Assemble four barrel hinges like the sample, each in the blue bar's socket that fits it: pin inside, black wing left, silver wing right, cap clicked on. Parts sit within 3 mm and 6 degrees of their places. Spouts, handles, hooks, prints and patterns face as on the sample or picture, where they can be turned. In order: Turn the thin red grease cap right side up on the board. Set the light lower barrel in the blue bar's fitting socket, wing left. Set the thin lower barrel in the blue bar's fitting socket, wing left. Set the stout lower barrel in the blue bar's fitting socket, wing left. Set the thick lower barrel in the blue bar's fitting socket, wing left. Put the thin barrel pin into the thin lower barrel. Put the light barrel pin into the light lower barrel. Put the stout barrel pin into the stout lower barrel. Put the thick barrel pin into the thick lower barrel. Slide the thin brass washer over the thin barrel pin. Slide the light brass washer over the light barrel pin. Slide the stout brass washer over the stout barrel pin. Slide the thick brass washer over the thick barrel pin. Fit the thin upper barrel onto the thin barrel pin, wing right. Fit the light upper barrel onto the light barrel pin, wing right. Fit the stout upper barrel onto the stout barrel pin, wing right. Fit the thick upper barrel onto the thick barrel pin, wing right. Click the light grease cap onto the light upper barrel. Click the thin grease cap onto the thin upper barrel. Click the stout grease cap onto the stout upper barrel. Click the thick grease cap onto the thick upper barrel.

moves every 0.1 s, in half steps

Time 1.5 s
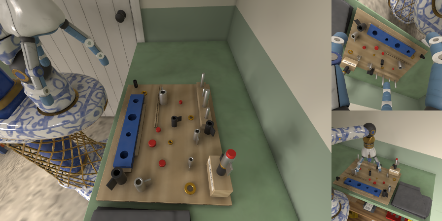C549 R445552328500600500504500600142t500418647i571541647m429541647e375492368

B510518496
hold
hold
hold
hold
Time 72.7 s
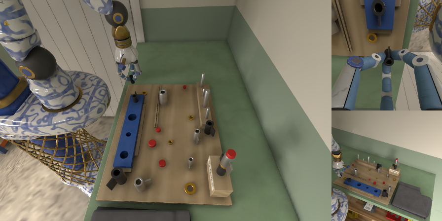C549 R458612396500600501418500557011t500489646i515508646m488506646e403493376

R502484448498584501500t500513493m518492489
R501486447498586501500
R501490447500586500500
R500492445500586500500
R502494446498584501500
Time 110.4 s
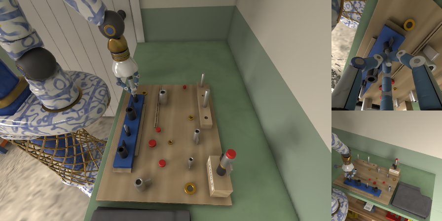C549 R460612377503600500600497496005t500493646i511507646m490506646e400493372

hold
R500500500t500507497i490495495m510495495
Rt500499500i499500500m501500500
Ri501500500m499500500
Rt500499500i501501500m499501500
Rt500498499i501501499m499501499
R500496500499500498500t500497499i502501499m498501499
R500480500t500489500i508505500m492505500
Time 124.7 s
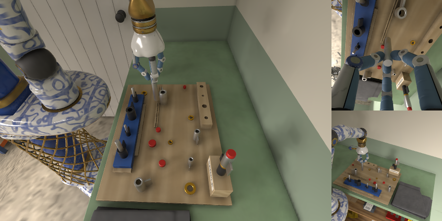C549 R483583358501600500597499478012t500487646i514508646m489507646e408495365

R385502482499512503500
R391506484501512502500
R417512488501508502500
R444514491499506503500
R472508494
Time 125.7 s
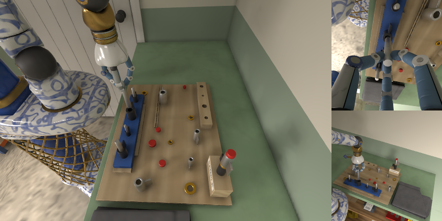C549 R460587355499600500595501470012t500487646i514508646m489507646e389492378

R502530496
R502524499
R498528501
R500538500
R500544500
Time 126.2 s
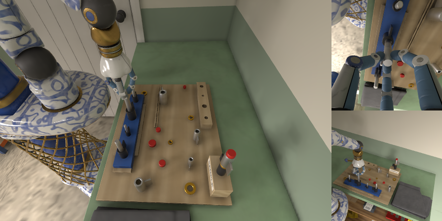C549 R460596355498600500595502470012t500487646i514508646m489507646e394492374

R500542500
R500538500
R500534500t500514492i482491490
R500520500
hold
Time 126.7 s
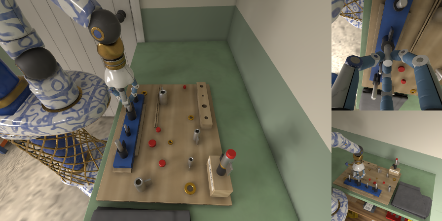C549 R460604355498600500595502470012t500488646i514508646m489507646e399493370

hold
Rt500511495i486493493m513491492
Rt500504499i495497498m505497498
Rt500499500i501500500m499500500
R500500500t500499500i501501500m499501500
Rt500498499i501501499m499501499
R500496500t500498499i502501499m498501499
R500482500t500495500i504502500m495503500
R502464499t500495501i504503501
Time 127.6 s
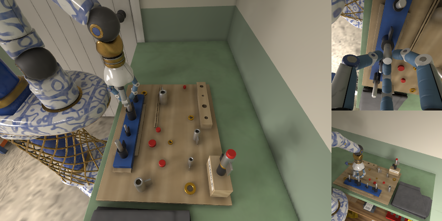C549 R460602355498600500595502470022t500482646i518510646m485509646e398493370

R514446488500504500500i502501501
R526444481500508500500t500498500i500500501m498501500
R529472478501512497500i498499500
R525504483501512497500t500499500m499500500
R515512490
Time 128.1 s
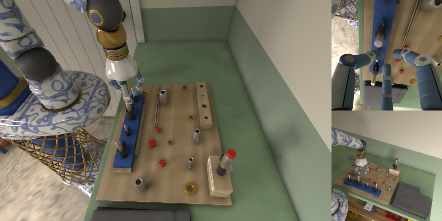C549 R466595351499600500593501462026t500479646i518511646m482511646e398493370

hold
hold
hold
Ri500500501
Rt500491503i508504503m492504503
Rt500471506i525514506m475514506
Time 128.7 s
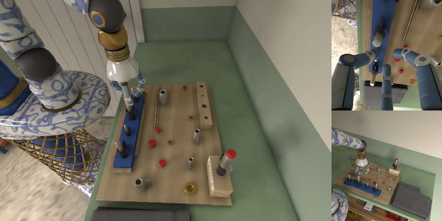C549 R467595350500600500593500462034t500474648i522512648m478512648e399493369

Rt500456504i542524503m458524504
Rt500451497i544526497m456526497
R500500500i532519494m468519494
Rt500480495
hold
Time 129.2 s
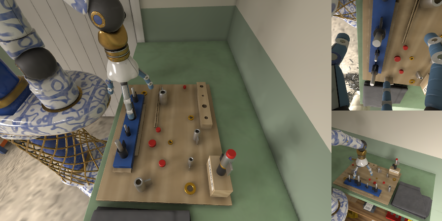C549 R467595350500600500593500463142t500419647i570540647m430540647e399493369

Rt500496499i502501499m498501499
hold
R505496497t500508500i496498500m504498500
R520488487t500513500i491495500m508495500
R534484475t500512500i490494500m510494500
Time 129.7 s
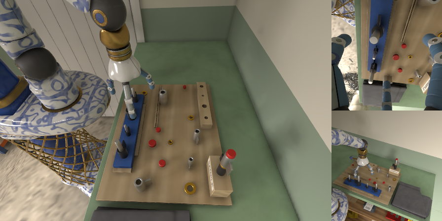C549 R469594349500600500593500463132t500427647i564537647m435537647e400493368

R546488467t500509500i491495500m509495500
R552494463t500506500i491495500m509495500
R556496461t500505500i491494500m509495500
R556500461t500505500i491494500m509495500e541520456
R554508462t500506500i491495500m509495500
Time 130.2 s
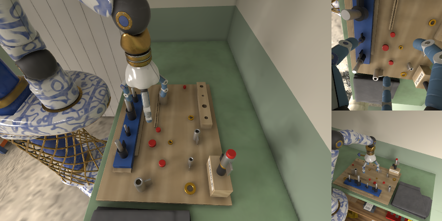C549 R483593339499600500593501463105t500437647i551529647m449530647e410497359

R552518463499502498500t500507500i490495500m509495500
R548530468t500508500i490495500m510494500
R541542471t500508499i490494498m510494499
R532552476t500508500i490494494m510494495
R527558482t500508500i490494490m510494490
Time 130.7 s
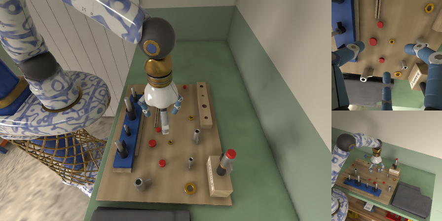C549 R494603332499600500592501462074t500449647i536521643m464521644e422504349

R520562487t500508500i489494488m511494487
R514564488t500511495i490494491m510494490
R512566492t500512490i491495495m510494495
R508566494t500511488i497498498m503498498
R505566497t500512490i496498499m504498499
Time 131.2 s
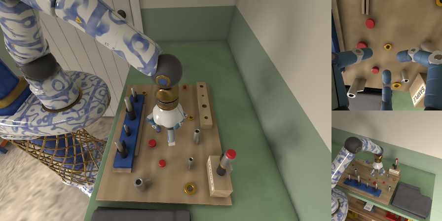C549 R498620329499600500592501462043t500466636i523514633m476513633e431511344

R503562498t500509495m502499500
R502556499t500507498
R502544499t500501502m501499500
R500522500t500497502i495497498m505497497
Rt500497499i500500501m501500500
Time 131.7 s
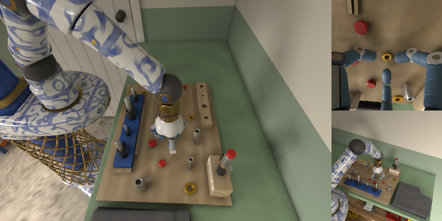C549 R498631329500600500593500462034t500471635i519512632m480511631e437516341

Rt500504498
Ri502501501
R500504500t500507499i496498500m503498500
R501512502t500505500m504497500
R501518502t500505500i496497500
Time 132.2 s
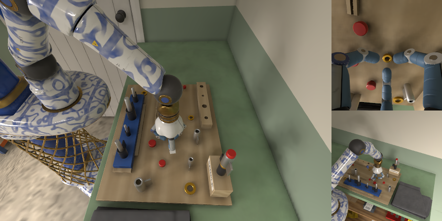C549 R498633329500600500592500462026t500478633i517510633m482510632e437517341

R501516502t500504500i496497500m504498500
R500510500t500503500i496497500m504498500
Rt500503500i496497500m504498500
Rt500504500i495498500m504497500
Rt500504500i495498500m504497500
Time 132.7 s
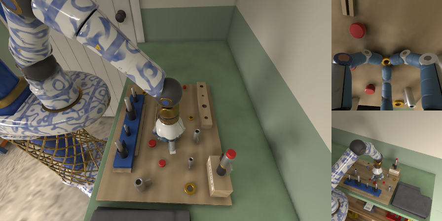C549 R498634329500600500592500462014t500484633i512507633m487507633e438518341

Rt500504500i499500500m500499500
Rt500504500m500501500
Rt500502498i496497497m505498497
Rt500502498i494496496m506497496
R500502500t500502498i493496496m507496496
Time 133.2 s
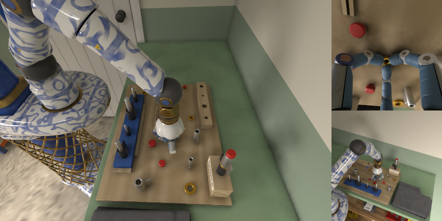C549 R498634329500600500592500462012t500486632i512506633m488507633e438518341

R498496501
R496478501500498500500t500504498i492497496m507496496
R485458503500496500500i491496495m508496495
R463442505500490500500t500505497i491496494
R440436511500484500500t500506496i490495493m509495494e435446514
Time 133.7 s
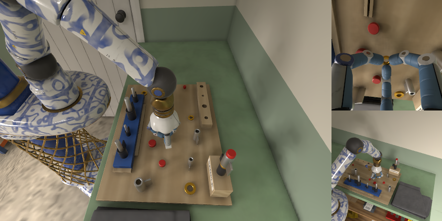C549 R493625330500600500594500467011t500485633i511506633m488506633e433513343

R425438514500480500500e424444519
R416444515500478500500t500507495i489494492m510495493
R415450516501478502500m511494493
R412450515501478502500t500508495i488494491m512494492
R413454514501478502500
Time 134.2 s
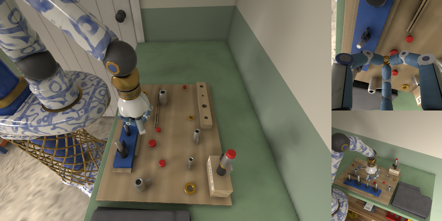C549 R471611334501600500599499485011t500485633i511506633m488506633e412499352

R422466513501480502500
R440482511501484502500
R463496505501488502500
R482500502
R496500501
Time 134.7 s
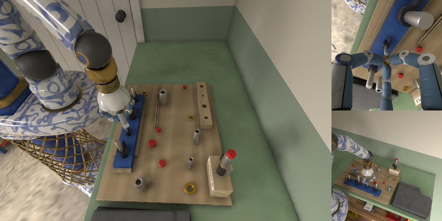C549 R460608335501600500600499496011t500485633i511506633m488506633e402494361

hold
hold
R502516499501500502500
R502530496504500502500
R502532496
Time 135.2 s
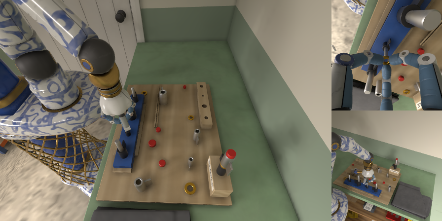C549 R460612335499600502600501496011t500485633i511506633m488506633e404495358

R502526499
R501530502
R500538500
R500540500
R500534500
